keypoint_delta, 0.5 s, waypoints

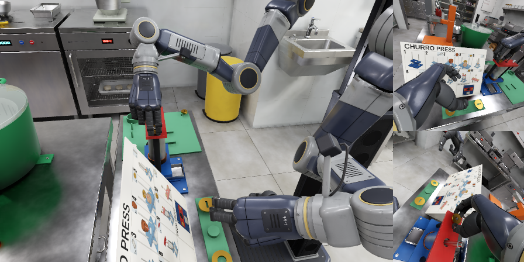R -96 391 552, 0 100 1, 12 1 -99, 21, tips 13 29 124, 24 65 125, 6 64 125, -10 40 63, -21 39 57. L 91 392 315, -20 67 72, 96 0 27, 59, tips 15 -9 124, 23 -84 125, 6 -84 125, -10 -41 66, -21 -39 60. Base. Camera 643, 2 59 81, 100 -4 0

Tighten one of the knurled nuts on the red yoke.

R498499499527501473476501525t506520494i498489497m500492497r500500495l500501496 L500500500495500498504500500t500501500i500500500m500499500r500500500l500500500 B500500500
